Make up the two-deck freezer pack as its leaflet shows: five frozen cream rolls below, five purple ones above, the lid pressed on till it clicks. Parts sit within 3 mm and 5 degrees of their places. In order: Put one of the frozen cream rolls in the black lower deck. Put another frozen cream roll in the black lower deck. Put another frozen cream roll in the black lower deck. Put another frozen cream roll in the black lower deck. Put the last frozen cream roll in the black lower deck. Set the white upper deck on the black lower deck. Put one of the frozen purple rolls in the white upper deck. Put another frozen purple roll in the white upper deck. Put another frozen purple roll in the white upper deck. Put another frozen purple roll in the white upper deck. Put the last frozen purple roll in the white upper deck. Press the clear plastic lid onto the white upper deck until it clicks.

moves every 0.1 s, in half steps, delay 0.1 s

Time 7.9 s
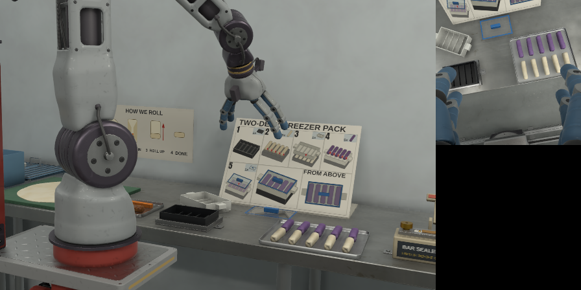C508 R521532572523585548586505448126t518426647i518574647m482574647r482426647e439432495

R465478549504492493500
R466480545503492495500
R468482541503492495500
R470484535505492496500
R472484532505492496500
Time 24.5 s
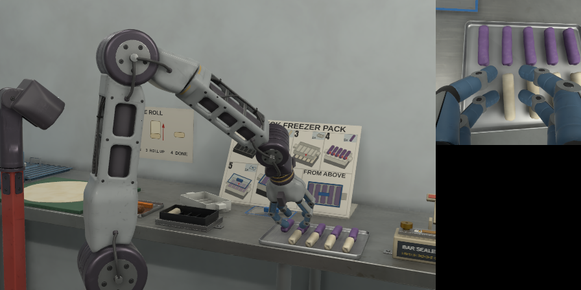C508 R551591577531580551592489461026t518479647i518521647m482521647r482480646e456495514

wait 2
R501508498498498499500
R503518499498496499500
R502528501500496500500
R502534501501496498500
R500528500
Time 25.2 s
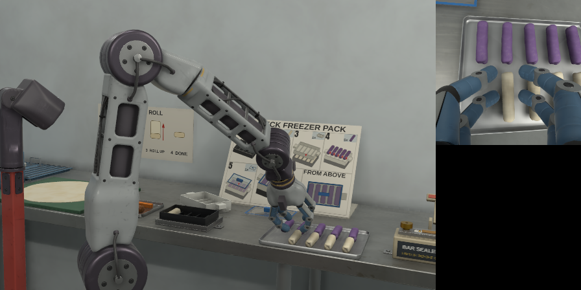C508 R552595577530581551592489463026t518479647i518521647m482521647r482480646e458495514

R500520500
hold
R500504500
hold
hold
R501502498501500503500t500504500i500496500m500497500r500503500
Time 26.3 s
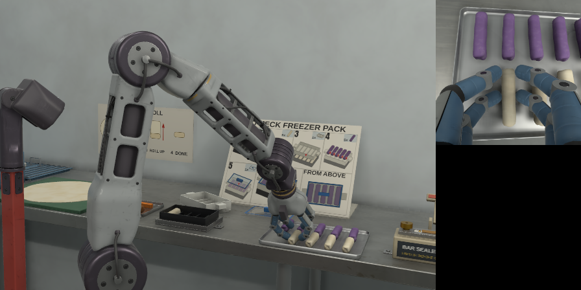C508 R552599577529580552593491464014t518485647i518516647m482517647r482483646e461495516

Rt500501499r500501499
hold
R500494500
R500482500
R493462503
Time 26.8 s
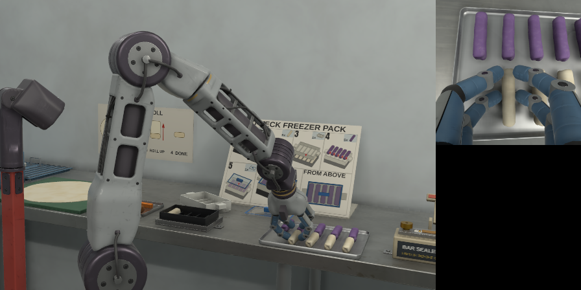C508 R552599577529580552593491464010t518487646i518514646m482516647r482483646e461495516

R483450508499500502500
R457450522
R433460537501500503500
R410478546501500503500
R402490551499500504500
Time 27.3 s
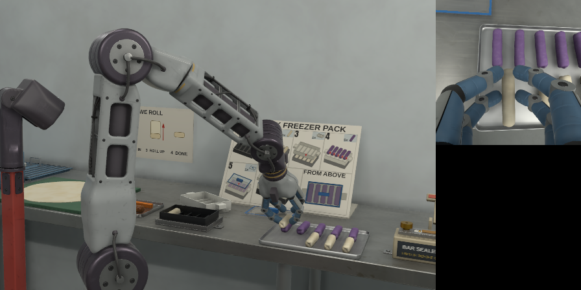C508 R544589581528581552593491464010t518487646i518514646m482516646r482483646e451494512

R398498553501500506500
R398500553
R398500553502500504500
R398500553501500506500
R398500553501500506500
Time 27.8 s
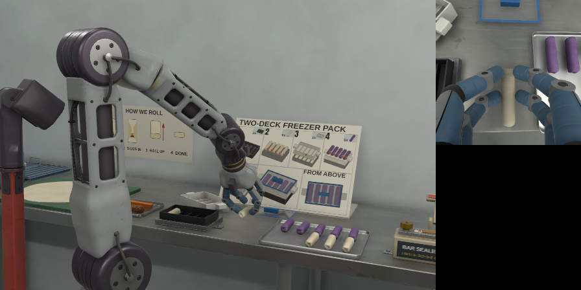C508 R519588594526581552593494463010t518487646i518514646m482516646r482483646e441495503

R398500553501500506500
R396498553
R398500553501502506500
R402504551
R413508546501500506500
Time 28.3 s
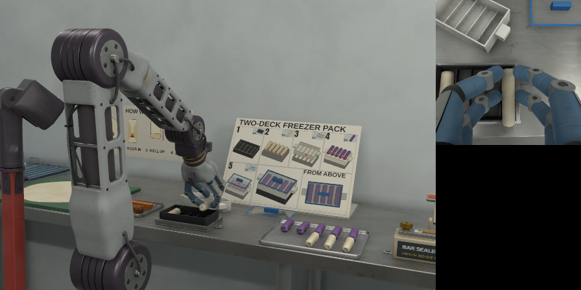C508 R496588606524582552593496463010t518487646i518514646m482516646r482483646e442495497

R430516538502500504500
R449524526
R471528515
R489522505
R500512500
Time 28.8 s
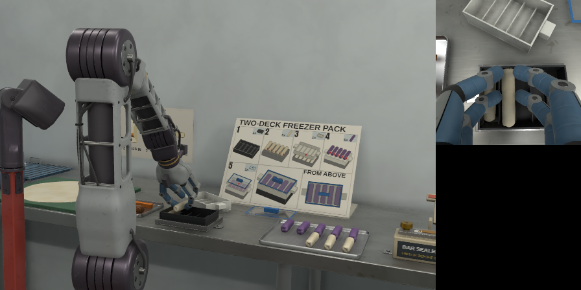C508 R478592615523582553592499462010t518487646i518514646m482516646r482483646e447495501

hold
R500500500
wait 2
R500500500
hold
Rt500498500i500502500m500500499r500501500
Rt500495501i500505501m500503500r500498501
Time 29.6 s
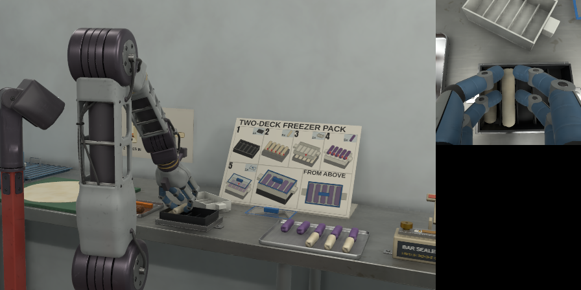C508 R478593615522582553592499462010t518487646i518514646m482516646r482483646e447495502

Rt500493501i500507501m500505501r500496501
Rm500504500
Rt500496500
R500498500m500501500r500499500
R503490499
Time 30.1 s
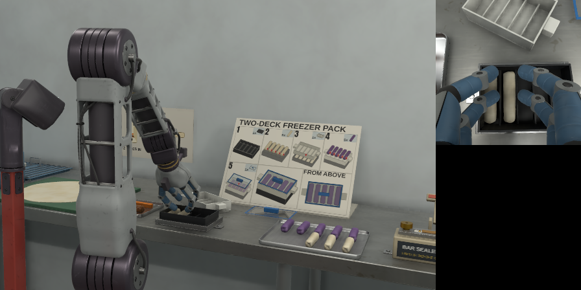C508 R478593615522582553592499462024t518480647i518520647m482520646r482480647e447495502

R511478495
R533472483
R559474469
R583484457499502497500
R597492451
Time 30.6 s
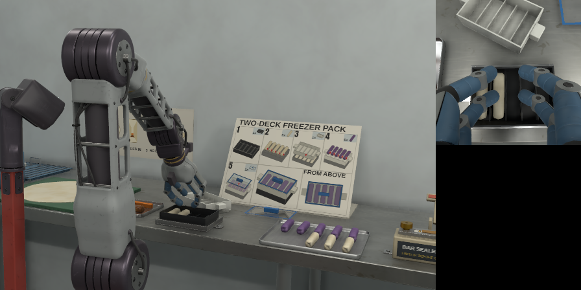C508 R484589612522582553593499462026t518479647i518521647m482521647r482479647e445495498

R602498447498502496500
R603500448499502494500
R602500447499504494500
R603500448499504494500
R603500448497504493500
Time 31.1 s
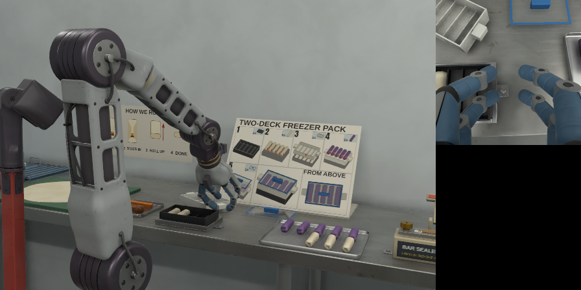C508 R508588600525581552592497460026t518479647i518521647m482521647r482479647e440495500

R603502448
R602502447496502495500
R602502447499502494500
R602502447499504494500
R602502447499504494500
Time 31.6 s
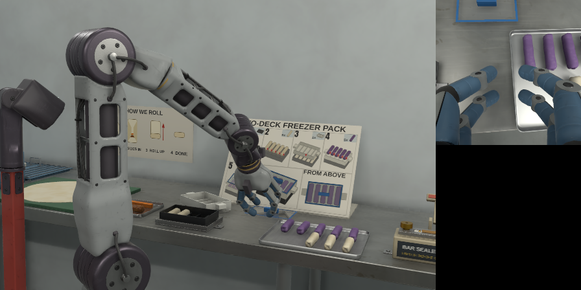C508 R534587587529581551591493459026t518479647i518521647m482521647r482479647e445494508

R597502451
R587506454498502496500
R572510463498502496500
R555516471
R533518483
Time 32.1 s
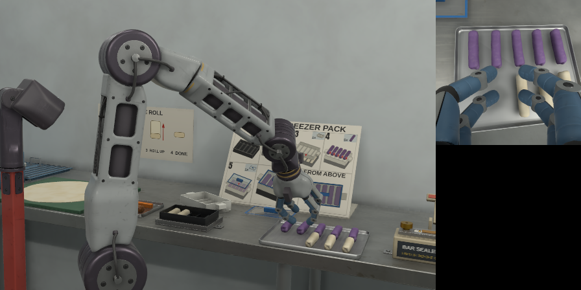C508 R556588576532580550590491457026t518479647i518521647m482521647r482479647e458495514

R515518491
R504510498
hold
hold
hold
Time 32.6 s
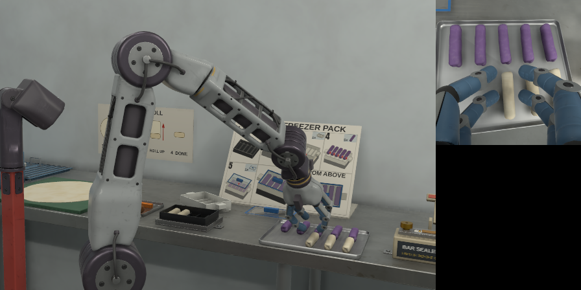C508 R562592573533580549590490457026t518479647i518521647m482521647r482479647e463495515

hold
hold
R499500502
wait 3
R503506499500498500500
R506516502500496500500
R505528503500494500500
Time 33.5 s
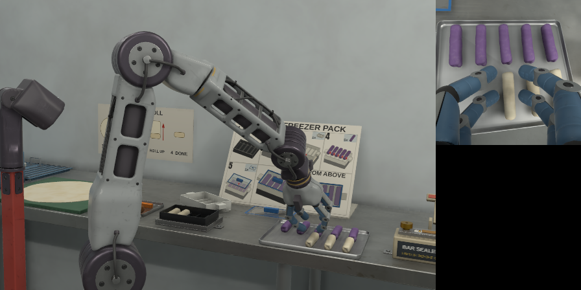C508 R561592573533580549590490457026t518479647i518521647m482521647r482479647e463495515

R502534501500492500500
R500530500
R500520500
R500508500
hold
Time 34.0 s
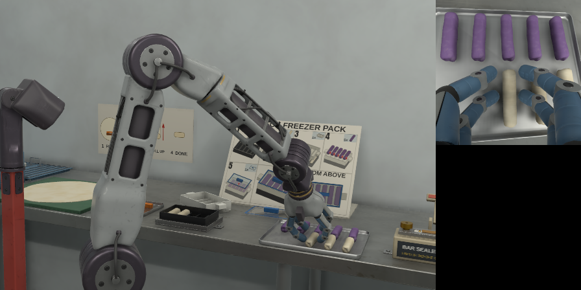C508 R562599573531580551591490461026t518479647i518521647m482521647r482479647e468496517

hold
R501502498501500503500t500503500i500496500m500496500r500504500
R503502499502500504500t500505500i500495500m500495500r500505500
R503500499t500505500i500494500m500495500r500505500
R503500499502500501500t500505500i500495500m500495500r500505500
Rt500501500i500498499m500497499r500503499
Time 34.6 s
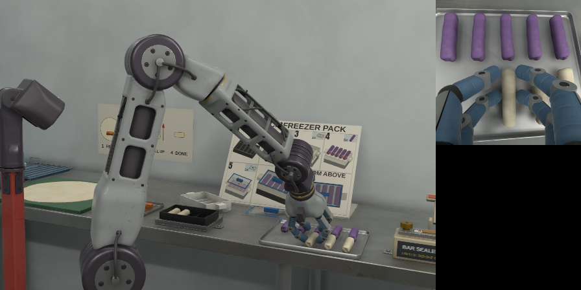C508 R562599573529580552592492461017t518483647i518517647m482517647r482483647e469496517

R500500500i500499499
hold
R500498500499500502500
R500490500t500500499
R499480502
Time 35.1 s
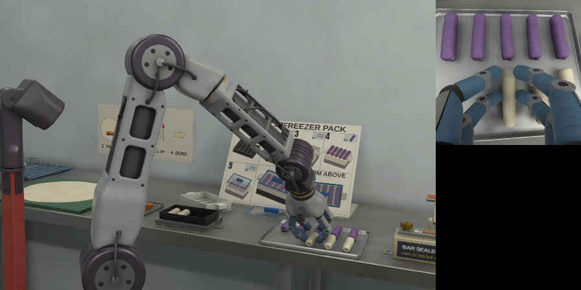C508 R562599573529581552592493461014t518484647i518514646m482517647r482484647e469496517

R492462504
R479450510
R451450523
R424464539501500503500
R405480550
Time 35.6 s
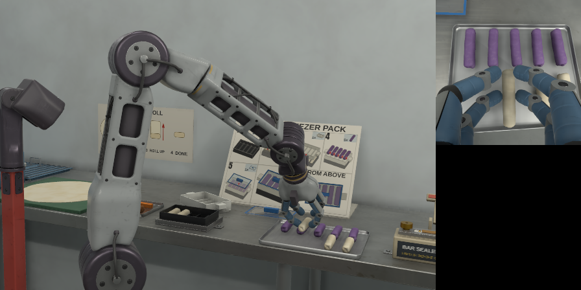C508 R556589576529581552592493461014t518484646i518514646m482516647r482484647e461495515

R398492553501498503500
R394498552501498503500
R394500552502498504500
R393500554
R394500555501500506500
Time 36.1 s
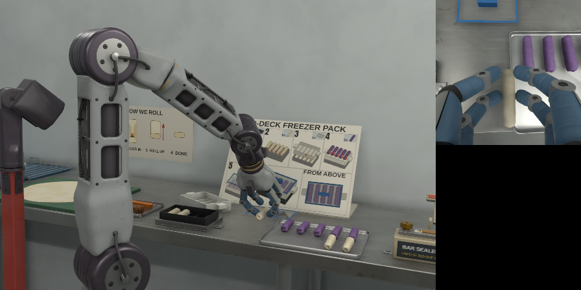C508 R530587589527581552592495461014t518484646i518514646m482516647r482484647e445494508

R394500555
R396500553501498506500
R394500552
R396500553
R399502551502500504500
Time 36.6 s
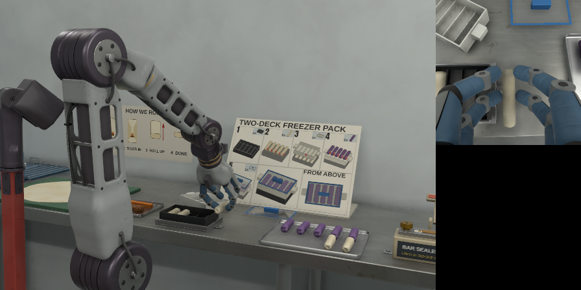C508 R504588603524582552592497462014t518484646i518514646m482516647r482484647e441495500

R407506547501500506500
R424516539
R444524530
R470526516
R487524506
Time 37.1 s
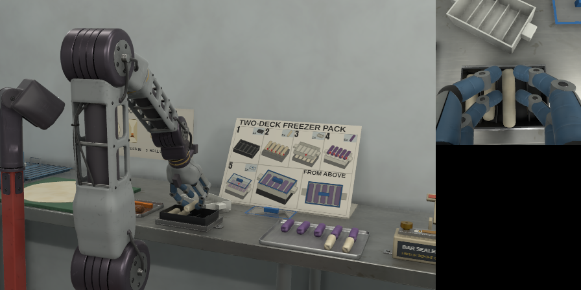C508 R485591613523582553592499462014t518484646i518514646m482516647r482484647e445495499

R497514501
hold
hold
hold
hold
hold
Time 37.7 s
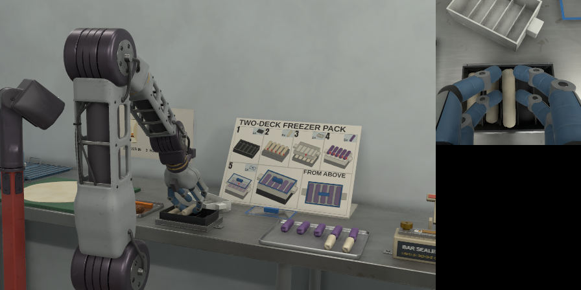C508 R484593613522582553592499462014t518484646i518514646m482516647r482484647e446495501

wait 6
Rt500499500i500501500m500499499r500501499
Rt500497501i500503501m500501500r500499500
Rt500495501i500506501m500504500r500496500
Rm500504500r500496500
Ri500504500r500496500
R501498498r500498500
R504488498
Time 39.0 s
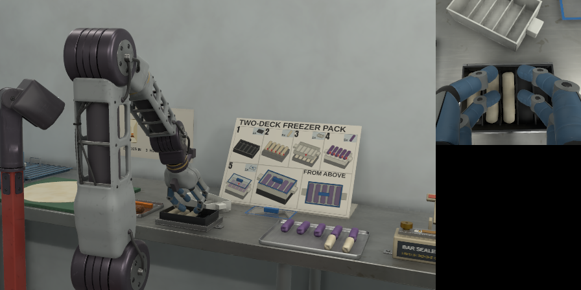C508 R484593613522582553592499462024t518480647i518520647m482520646r482480646e446495501

R511478495
R535472483
R564474468
R589484456499500497500
R599492450
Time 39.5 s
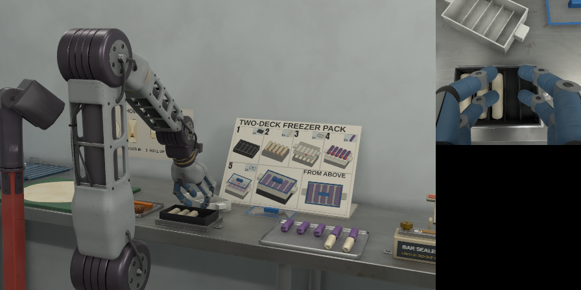C508 R488589611522582553592500462025t518479647i518520647m482521646r482479646e443495498

R606498448499500494500
R606500448499500494500
R606502448497500493500
R607502446497502493500
R607502446
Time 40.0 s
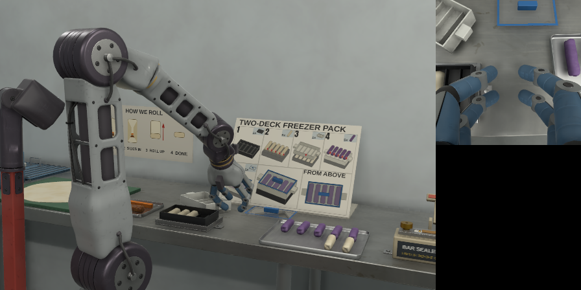C508 R513587598524581553593497462025t518479647i518520647m482521646r482479646e441495503

R604500447499500494500
R604502447499500494500
R604500447497502493500
R606502448497502493500
R605500449
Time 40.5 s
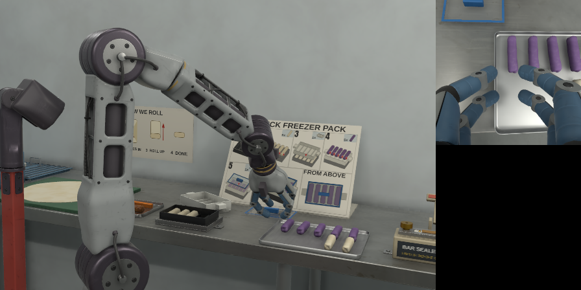C508 R543587584528581552592493462025t518479647i518520647m482521646r482479646e450494511

R601502452499500494500
R593504453
R576510461
R560514470499502497500
R536516481
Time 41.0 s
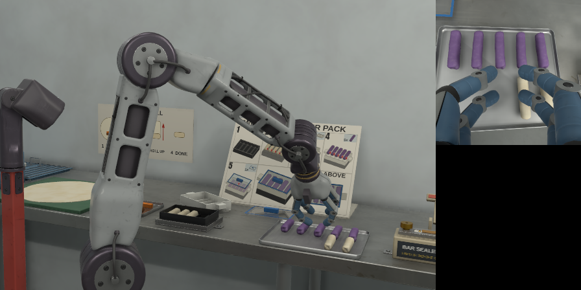C508 R567588572530580552592490462025t518479647i518520647m482521646r482479646e466496516

R518516490
R507510497
hold
hold
hold
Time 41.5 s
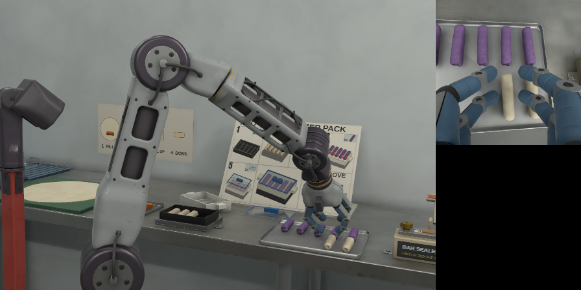C508 R572591569532580551592489461025t518479647i518520647m482521646r482479646e471497516

R500508500500498500500
R502518501498494499500
R502528501498492499500
R500534500499494497500
R500530500500496500500
R500520500500498500500
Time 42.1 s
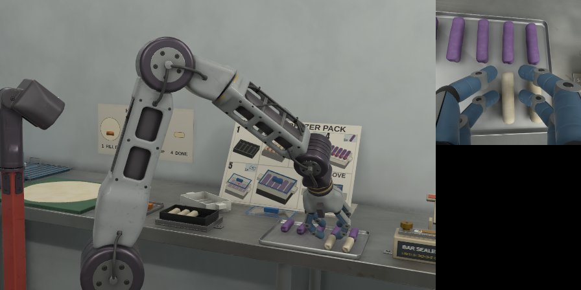C508 R572596569530580552593488465025t518479647i518520647m482521646r482479646e474498517

hold
R500504500
hold
hold
hold
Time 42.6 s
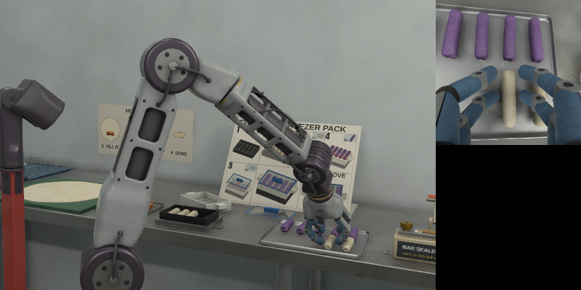C508 R572599569530580552593488466025t518479647i518520647m482521646r482479646e476498517

R501500498502500501500t500504500i500497500m500497500r500503500
R501502498502500504500t500505500i500495500m500495500r500505500
Rt500505500i500495500
R500502500t500504500i500495500m500495500r500505500
Rt500501499i500498499m500498499r500502499
Rr500502499
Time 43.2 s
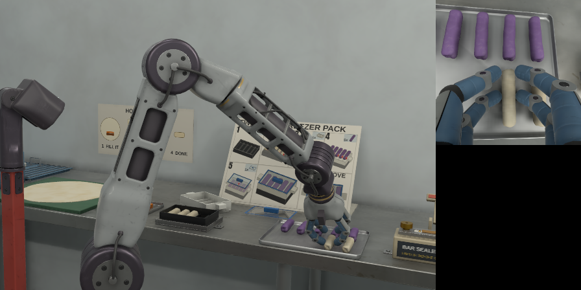C508 R572599569528580553593489466016t518484647i518516647m482517647r482483647e477498517

hold
R500498500
R500490500
R497478501
R489460505499500502500
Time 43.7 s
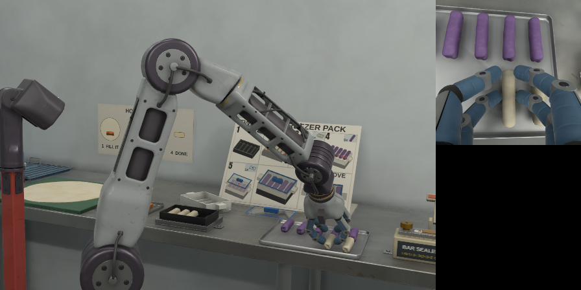C508 R572598569528580553593490466014t518485646i518515646m482517646r482483646e476498517

R476448511
R446450527501500503500
R420466541
R399482551501502503500
R393494554502502504500
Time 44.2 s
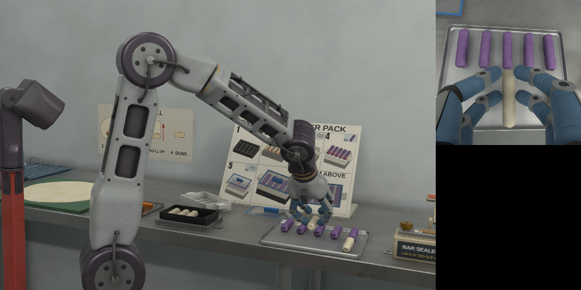C508 R563588574527580553593491466014t518485646i518515646m482517646r482483646e465496515

R390498555501502506500
R392500556501500506500
R392500556501500506500
R392500556
R390500555501502506500
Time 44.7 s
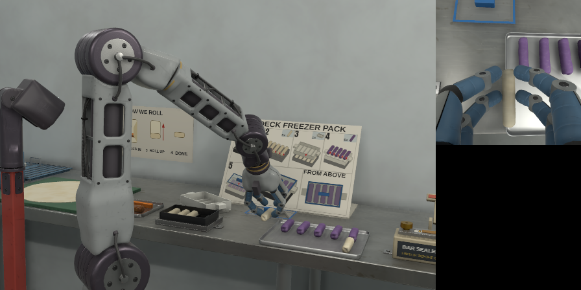C508 R536587588526581553593494464014t518485646i518515646m482517646r482483646e448494510

R390500555
R392500556501500506500
R393500554501500506500
R397502552501502506500
R403504549502502504500
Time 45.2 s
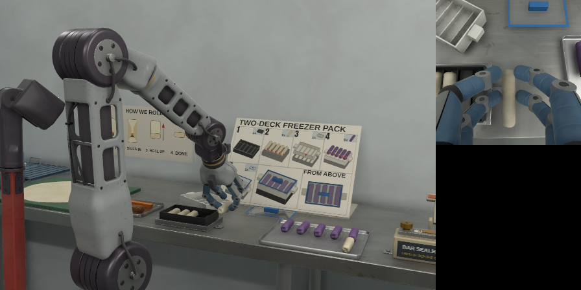C508 R506588602524582553593497463014t518485646i518515646m482517646r482483646e441495501

R420514541502500504500
R440524530
R466528519
R486522507
R497514501
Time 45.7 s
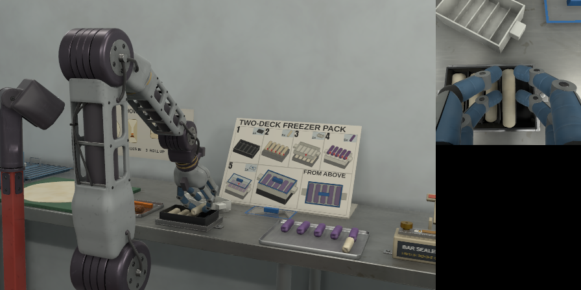C508 R490592610523582553593499462014t518485646i518515646m482517646r482483646e444495500

hold
hold
hold
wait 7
Rt500498501i500503501m500501500r500499500
Rt500495501i500505501m500503500r500497500
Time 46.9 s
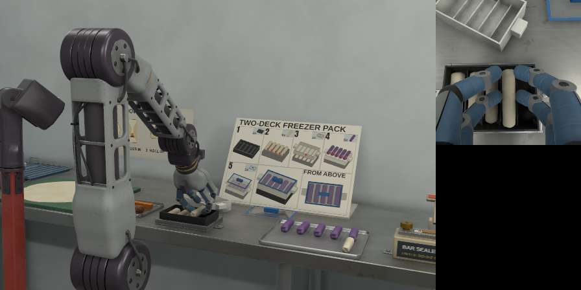C508 R490593610522582553593499462014t518485646i518515646m482517646r482483646e445495501

Rt500495501i500506501m500504501r500496501
Rt500496500r500497500
R500498500r500498500
R503488499m500501500
R512476496
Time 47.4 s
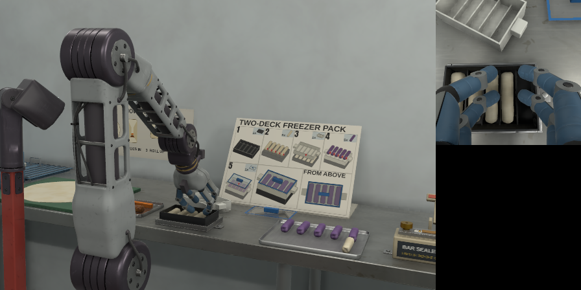C508 R490593610522582553593499462025t518479647i518520647m482520647r482480647e445495501

R539470480
R571474465500502500500
R593484453499504497500
R605494449
R610498445498504496500
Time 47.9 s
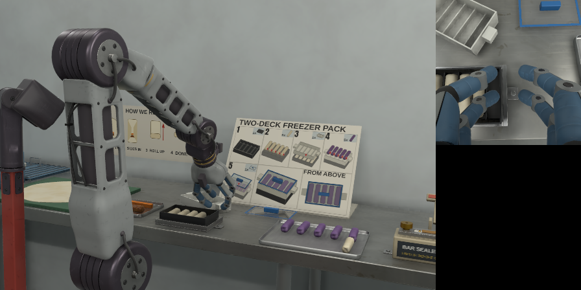C508 R505587603523581553592499461026t518479646i518521647m482521647r482479647e442495499

R613500445498506496500
R610502445499506494500
R610502445499506494500
R610502445
R610500445498504496500
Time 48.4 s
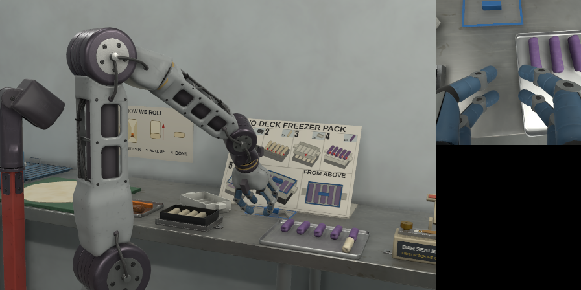C508 R533587590528581552590496457026t518479646i518521647m482521647r482479647e445495508

R610502445499506494500
R609500447499506494500
R609502447499506497500
R607500446499506497500
R604502447498504496500
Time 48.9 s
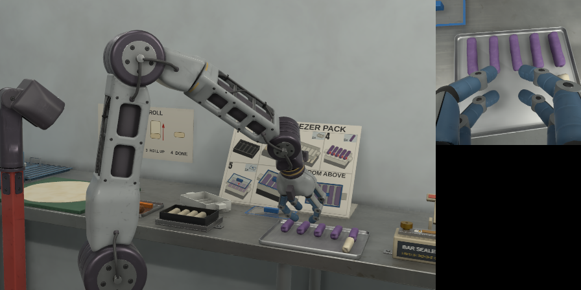C508 R560587576531580551589494454026t518479646i518521647m482521647r482479647e459495515

R599504450499504494500
R584510459
R564514468
R539518480498502499500
R520518492
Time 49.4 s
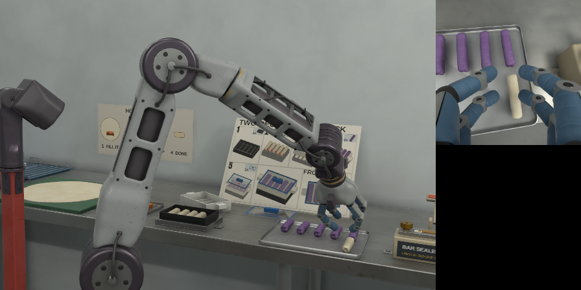C508 R581589566534580550588492452026t518479646i518521647m482521647r482479647e476498516

R506512499
hold
R500500500
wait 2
R500506500500496500500
R500514500500490500500
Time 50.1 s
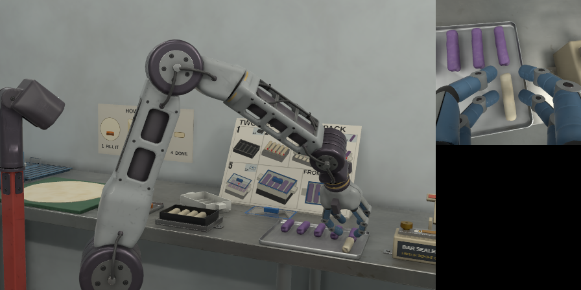C508 R583592565535580549587492452026t518479646i518521647m482521647r482479647e478499517

R502524501500482500500
R500530500500480500500
R500530500500486500500
R498524499
R500516500
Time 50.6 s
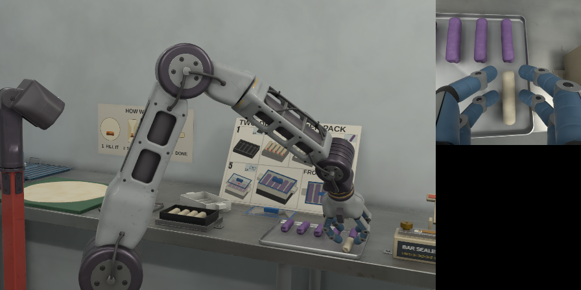C508 R583597565529580553592492463026t518479646i518521647m482521647r482479647e484500517

R500506500
hold
hold
R500500500502500501500t500503500i500496500m500496500r500503500
R500502500503500502500t500504500i500495500m500495500r500505500
R501502498502500504500t500504500i500495500m500495500
